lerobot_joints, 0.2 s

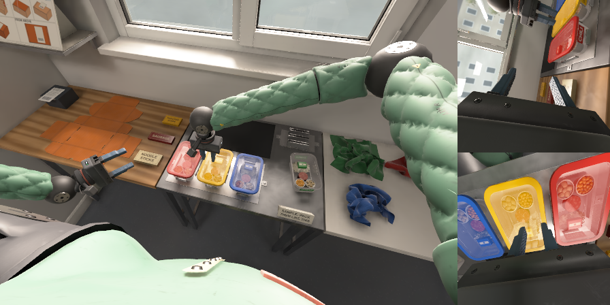R joints 88 3 -114 104 -99 67 -76, 550 222 926, 0 0 -100, 0 100 0, 30. L joints 9 102 -75 126 67 53 82, 425 492 989, 81 -57 -10, -11 2 -99, 70. Torso joints 822. Head 15 53. Camera 133 27 1572, 58 15 -80, 26 -97 0
{"right_j1.pos": 87.9, "right_j2.pos": 3.2, "right_j3.pos": -113.9, "right_j4.pos": 104.3, "right_j5.pos": -99.1, "right_j6.pos": 67.2, "right_j7.pos": -76.4, "right_grip.pos": 27, "left_j1.pos": 9.5, "left_j2.pos": 101.8, "left_j3.pos": -75.3, "left_j4.pos": 126.0, "left_j5.pos": 66.8, "left_j6.pos": 53.1, "left_j7.pos": 82.3, "left_grip.pos": 64, "t1.pos": 821.6, "pan.pos": 15.0, "tilt.pos": 53.0}

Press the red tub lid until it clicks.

{"right_j1.pos": 86.8, "right_j2.pos": -1.9, "right_j3.pos": -112.5, "right_j4.pos": 98.9, "right_j5.pos": -97.6, "right_j6.pos": 68.3, "right_j7.pos": -76.9, "right_grip.pos": 27, "left_j1.pos": 9.5, "left_j2.pos": 101.7, "left_j3.pos": -75.3, "left_j4.pos": 125.8, "left_j5.pos": 66.7, "left_j6.pos": 53.1, "left_j7.pos": 82.5, "left_grip.pos": 64, "t1.pos": 821.8, "pan.pos": 14.9, "tilt.pos": 52.9}
